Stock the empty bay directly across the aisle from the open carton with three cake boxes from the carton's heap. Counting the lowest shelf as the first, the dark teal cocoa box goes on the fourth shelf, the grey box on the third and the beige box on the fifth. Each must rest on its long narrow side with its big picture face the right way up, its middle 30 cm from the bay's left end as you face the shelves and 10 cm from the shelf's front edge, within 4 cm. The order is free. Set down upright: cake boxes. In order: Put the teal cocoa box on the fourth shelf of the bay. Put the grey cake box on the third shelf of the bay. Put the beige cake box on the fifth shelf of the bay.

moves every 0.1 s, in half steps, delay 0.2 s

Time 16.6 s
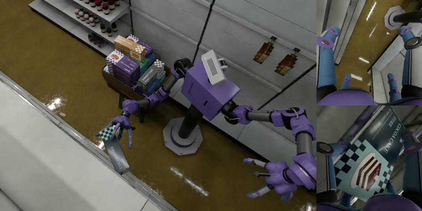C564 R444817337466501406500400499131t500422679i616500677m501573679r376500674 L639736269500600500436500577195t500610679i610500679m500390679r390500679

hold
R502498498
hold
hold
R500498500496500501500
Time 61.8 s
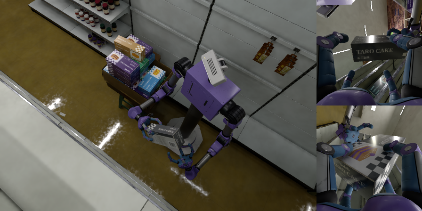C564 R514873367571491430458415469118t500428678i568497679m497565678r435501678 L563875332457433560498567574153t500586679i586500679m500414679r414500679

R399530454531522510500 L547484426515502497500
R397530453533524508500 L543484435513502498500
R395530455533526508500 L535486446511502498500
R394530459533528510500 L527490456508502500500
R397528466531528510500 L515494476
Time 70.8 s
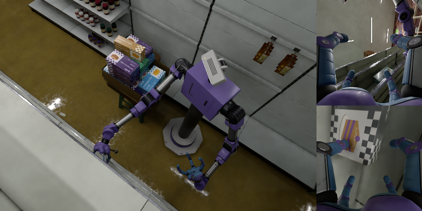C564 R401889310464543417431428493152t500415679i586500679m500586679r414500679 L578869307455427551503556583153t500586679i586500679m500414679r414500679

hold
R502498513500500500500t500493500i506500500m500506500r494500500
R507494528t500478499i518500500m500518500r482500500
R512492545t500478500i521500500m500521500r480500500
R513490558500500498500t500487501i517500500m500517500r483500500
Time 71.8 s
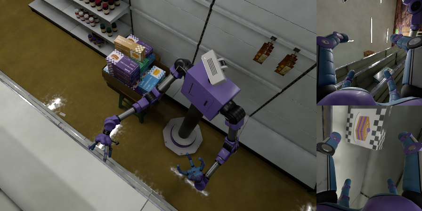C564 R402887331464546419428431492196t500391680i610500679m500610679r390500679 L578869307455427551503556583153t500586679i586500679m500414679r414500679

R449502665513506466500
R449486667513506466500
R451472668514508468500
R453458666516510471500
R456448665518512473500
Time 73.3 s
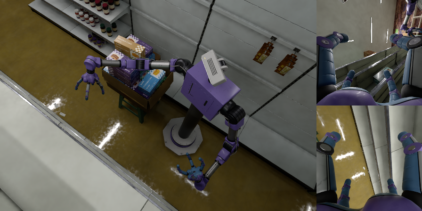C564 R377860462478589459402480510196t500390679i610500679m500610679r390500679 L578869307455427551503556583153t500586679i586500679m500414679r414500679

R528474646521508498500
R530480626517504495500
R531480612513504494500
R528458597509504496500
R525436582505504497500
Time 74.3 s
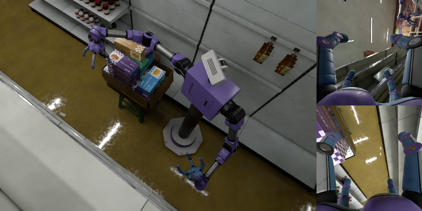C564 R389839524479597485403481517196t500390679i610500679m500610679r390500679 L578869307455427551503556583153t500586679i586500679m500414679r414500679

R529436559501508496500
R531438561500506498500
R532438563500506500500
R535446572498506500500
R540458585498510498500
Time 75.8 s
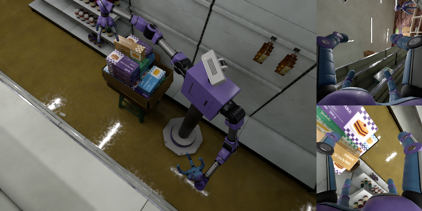C564 R413816571495599487417503556196t500390679i610500679m500610679r390500679 L578869307455427551503556583153t500586679i586500679m500414679r414500679

R523524517501522484500
R511510508
R502502502500502498500
R500500500500500498500
hold
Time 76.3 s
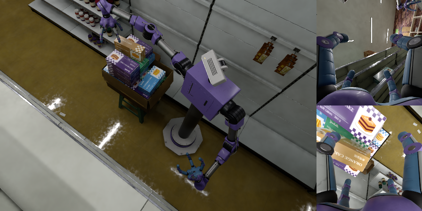C564 R419823576506599488432513572196t500390679i610500679m500610679r390500679 L578869307455427551503556583153t500586679i586500679m500414679r414500679

hold
hold
R513514507502512492500
R526530513501524484500
R533538517502528478500
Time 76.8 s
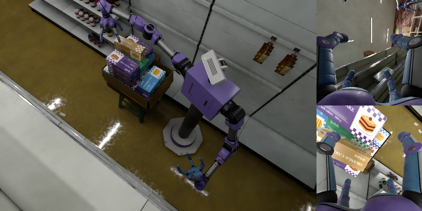C564 R419823576507599488432514572196t500390679i610500679m500610679r390500679 L578869307455427551503556583153t500586679i586500679m500414679r414500679

R536538515502528478500
R536536513502528478500
R536534513502526480500 L500500500
R533530510501524482500
R531526508501520484500
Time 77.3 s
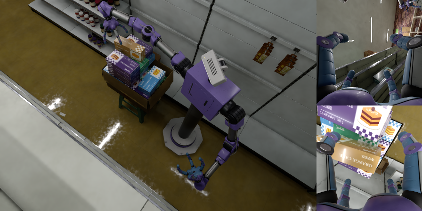C564 R428832580522597486456522587196t500390679i610500679m500610679r390500679 L578869307455427551503556583153t500586679i586500679m500414679r414500679

R527524509501518486500
R523518509500514488500
R513510505499508494500
hold
hold
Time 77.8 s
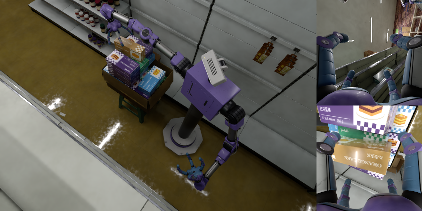C564 R436839583532593482476526594196t500390679i610500679m500610679r390500679 L578869307455427551503556583153t500586679i586500679m500414679r414500679

hold
R505520497499500496500
R509540494497500493500
R509552494497500493500
R509552496497500493500
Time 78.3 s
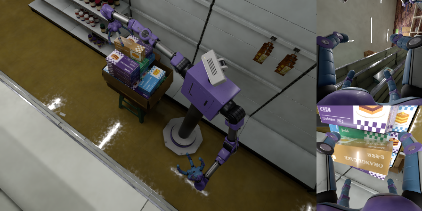C564 R437840582533593481477527594196t500390679i610500679m500610679r390500679 L578869307455427551503556583153t500586679i586500679m500414679r414500679

R509546496497500495500
R507534497497500495500
R504518499
hold
hold
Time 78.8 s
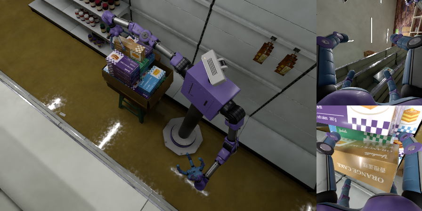C564 R440852581538590479479530593196t500390679i610500679m500610679r390500679 L578869307455427551503556583153t500586679i586500679m500414679r414500679

Rt500506501i494500500m500494500r506500500
R498500500t500513501i488500500m500488500r512500500
Rt500512500m500490499r511500500
R500500500t500508499i490500499m500490499r510500499
Rt500504499i490500499m500490499r511500499
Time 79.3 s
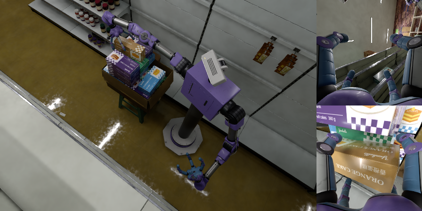C564 R440853581538590479479531593192t500394679i606500680m500606680r394500679 L578869307455427551503556583153t500586679i586500679m500414679r414500679

Rt500504500i490500500m500489500r511500500
Rt500506500i489500500m500488500r512500500
Rt500508500i488500500m500488500r513500500
Rt500508500i489500500m500488500r512500500
Rt500508500i488500500m500488500r512500500
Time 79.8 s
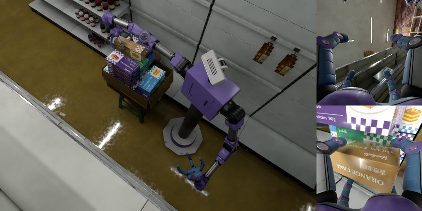C564 R440854581539590479479531593162t500407679i588500679m500588679r412500679 L578869307455427551503556583153t500586679i586500679m500414679r414500679

Rt500508500i488500500m500488500r512500500
Rt500509500i490500500m500495500r505500500
Rt500510500i501500500m500499500r499500500
Rt500510500m500501500r499500500
Rt500500499i499501500m501499500r501500500
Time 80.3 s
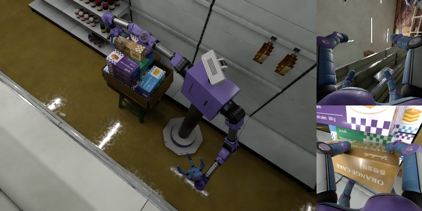C564 R440854581539590479479531593130t500422679i572499679m500571679r430500679 L578869307455427551503556583153t500586679i586500679m500414679r414500679

Rt500503499i490501499m501490499r510499499
Rt500508499i482501498m501481498r518499498
Rt500514499i478501497m500478497r522499497
Rm501481497r519499497
Ri481504497m503483497r517497497
R500498500m505484497r516495497
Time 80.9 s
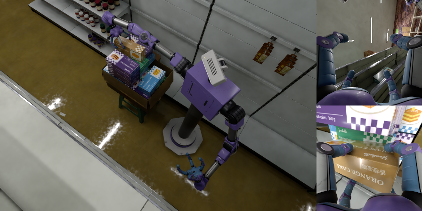C564 R440854581539590479479531593119t500428678i569498679m497566679r434502678 L578869307455427551503556583153t500586679i586500679m500414679r414500679

R500488500i483505498
R498478500m506484498r516493498
R498470500
R500468498
R502480498i483506498m507484498r516492497
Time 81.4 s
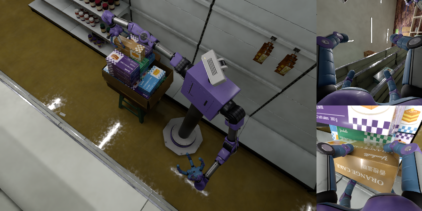C564 R440851581538590479479531593117t500429678i568497679m497565678r435503679 L578869307455427551503556583153t500586679i586500679m500414679r414500679

hold
Ri483507498m507484497r516491497
R503498496
Ri483508497m508484497r516490497
hold
R503498496498500498500r516489497
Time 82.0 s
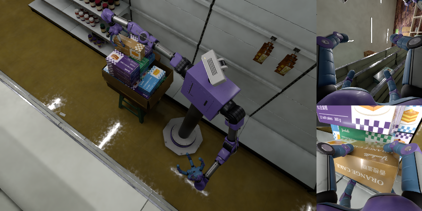C564 R440848581538590479479531593117t500429678i568497679m497565678r435503679 L578869307455427551503556583153t500586679i586500679m500414679r414500679

hold
R496484497498494502500i483509498m509484497r516488497 L489506506500502498500t500512500i512500500m500488500r488500500
R482460497496484509500 L469516514501504496500
R470436496497476516500 L451526523503504496500
R466420497496472522500m510484497r516487496 L439532529503504494500m500497500
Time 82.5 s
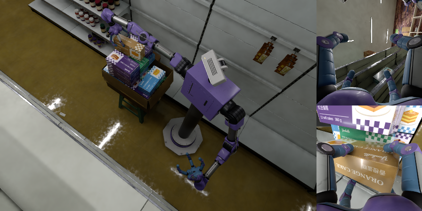C564 R439846581537590479477531592117t500429679i568497678m497565678r435502679 L577870308455427552504556583158t500589679i589500679m500412679r412500679

R469418500495470524500 L437530530501504494500
R480428500496472520500 L446524528501504494500
R486438499497476518500i483510497m511485497 L454518526501504494500
R486440497495478517500 L457518524499504494500
R489446494495478515500 L462518519499502494500
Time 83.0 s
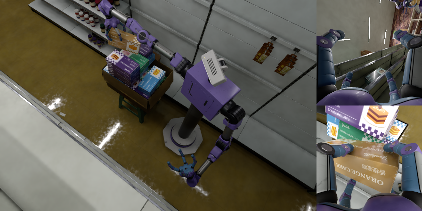C564 R430828581523596484449526582117t500429679i568497679m497565678r435502679 L562877315455427552509554584176t500598679i598500679m500402679r402500679

R489452492497478516500 L469516514501502496500
R491456492497480516500i482511497m512485497 L475514511501502496500
R492458490497480516500 L475514511501502496500
R494456489497480514500 L475514511501502496500
R493460482497478514500m513485497 L475510511
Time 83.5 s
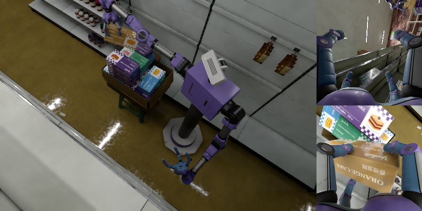C564 R426814581510598484429518568117t500429679i568498679m497565678r435502679 L552882320453429552514553584176t500598679i598500679m500402679r402500679

R489466471497478516500 L477506512500502498500
R489468463497478518500 L481502513499502496500
R490466457497478518500 L483500513
R492466458498478520500i482512497 L483502513500500498500
R493468454500478522500 L481500513
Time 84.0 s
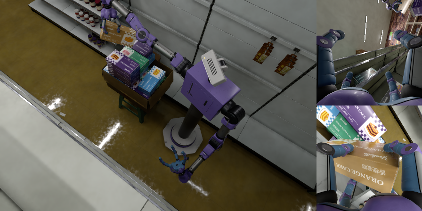C564 R422803576501598480415511551117t500429679i568498679m497565678r435502679 L546884323452430553517552584176t500598679i598500679m500402679r402500679

R493468431499476524500 L484494511500500498500
R491468409501476527500 L486488511
R493468399502476531500 L487486514
R502468386503476535500 L490488510
R514466366504478540500
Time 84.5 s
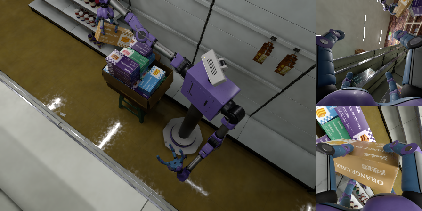C564 R417794563497596473405505530117t500429679i568498679m497565678r435502679 L542883326452430553518552584176t500598679i598500679m500402679r402500679

R529468351504480542500
R555474352504484542500
R580486363506492540500
R581482336509486549500
R556456264517476560500
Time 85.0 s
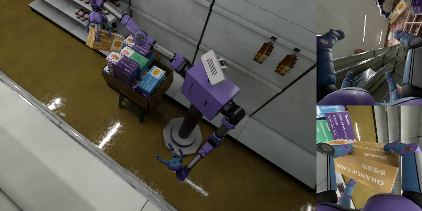C564 R407783536495593464400496502117t500429679i568498679m498565678r435502679 L540881328451430553518551584176t500598679i598500679m500402679r402500679

R535438205523472570500
R521430166527470579500 L502500502
R499430139531470583500
R482432124529468589500 L498500500
R468438121527468593500
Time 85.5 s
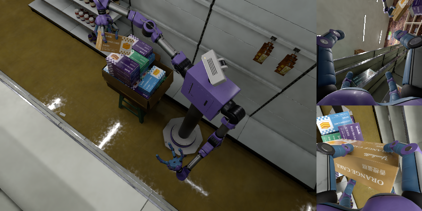C564 R419798541511589457401514505117t500429679i568498679m498565678r435502678 L541881328451431553518552584176t500598679i598500679m500402679r402500679

R461448128520466594500
R457462147513468590500
R456478184503472580500
R464498244494478564500t499512499i483513497r515488498
R484532322491478537500
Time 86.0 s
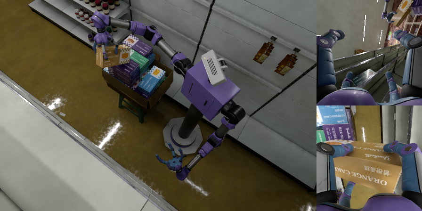C564 R416808507503595470401500490117t500428678i568498679m497565679r435501677 L540881328451430553518552584176t500598679i598500679m500402679r402500679

R503560399493478513500
R515558434499474506500
R523542443501472506500 L502500498
R525532454501474506500
R526526458503474505500
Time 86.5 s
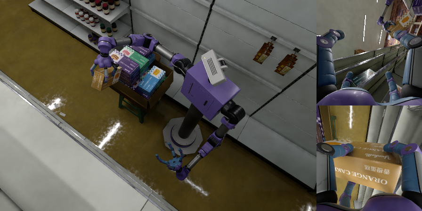C564 R414818465480593469410471469118t500428678i568498679m497565679r435501678 L540881328451430553518552584176t500598679i598500679m500402679r402500679

R527526456503474505500
R537532444505464507500
R564542425509446514500 L500500500
R583546410510432520500
R586546413510426522500
